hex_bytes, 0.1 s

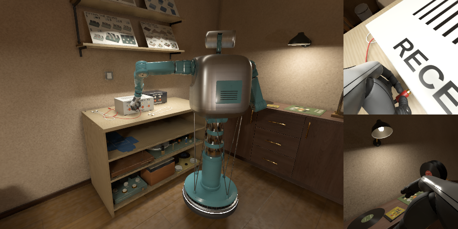R 780 238 1717, 32 39 86, 93 -30 -21, 96, tips 15 -12 123, 21 106 124, 4 106 125. L -305 408 1502, 26 84 48, 70 -50 50, 2, tips 18 -34 107, 19 -56 108, 6 -45 63. Base. Camera 1276, 0 29 96, 100 -1 0

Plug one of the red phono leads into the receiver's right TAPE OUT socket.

80080080080080080000080080080080080080080080080080F7F4808800800800FFF800800800800800800800800800800800800
